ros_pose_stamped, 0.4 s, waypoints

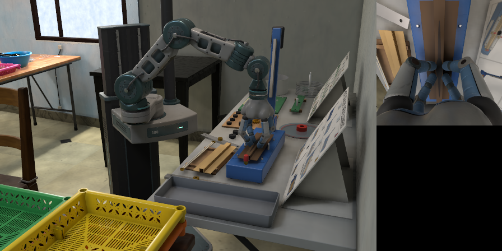R 509 227 85, 0 0 -100, 99 -11 0, 25, tips 0 -22 156, 22 0 156, 0 22 156, -22 0 156. Base. Camera 1571 -578 613, -84 43 -33, 46 89 -2
pose: {position: {x: 0.5092, y: 0.2271, z: 0.0854}, orientation: {x: -0.744, y: -0.668, z: 0.000, w: 0.001}}
gripper: {position: 0.0249}
thumb: {thumb_x: 0.0000, thumb_y: -0.0216, thumb_z: 0.1559}
index: {index_x: 0.0222, index_y: 0.0000, index_z: 0.1560}
middle: {middle_x: 0.0000, middle_y: 0.0223, middle_z: 0.1559}
ring: {ring_x: -0.0217, ring_y: 0.0000, ring_z: 0.1560}
base: {forward: 0.0000, left: 0.0000, turn_left: 0.000}

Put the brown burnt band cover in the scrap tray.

pose: {position: {x: 0.5238, y: 0.2053, z: 0.1288}, orientation: {x: -0.720, y: -0.694, z: 0.000, w: 0.001}}
gripper: {position: 0.0104}
thumb: {thumb_x: 0.0000, thumb_y: -0.0102, thumb_z: 0.1502}
index: {index_x: 0.0027, index_y: 0.0000, index_z: 0.1460}
middle: {middle_x: 0.0000, middle_y: 0.0028, middle_z: 0.1459}
ring: {ring_x: -0.0024, ring_y: 0.0000, ring_z: 0.1460}
base: {forward: 0.0002, left: 0.0000, turn_left: 0.000}
